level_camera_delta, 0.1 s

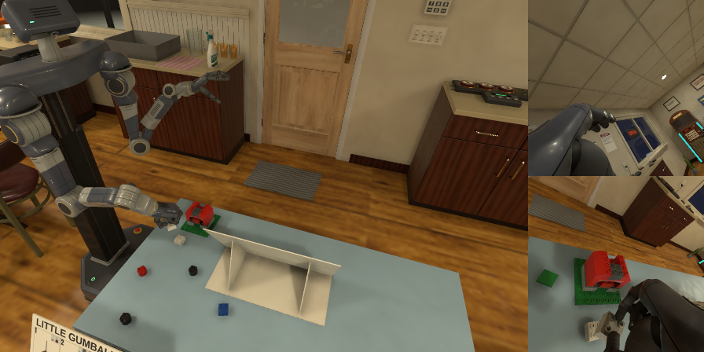R -334 851 780, -1 100 0, 82 0 57, 8, tips 18 31 107, 18 62 108, 6 45 63, -10 43 56, -22 41 51. L -170 507 1265, 92 37 -7, -37 93 3, 96, tips 15 12 123, 21 -106 124, 4 -106 125, -13 -107 122, -28 -104 102. Base. Camera 955, 2 61 79, 100 -3 0

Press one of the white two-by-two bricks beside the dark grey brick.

R531488540500476500492t501508496i502491496m500500500r500500500l501500501 L500500500 B500500500
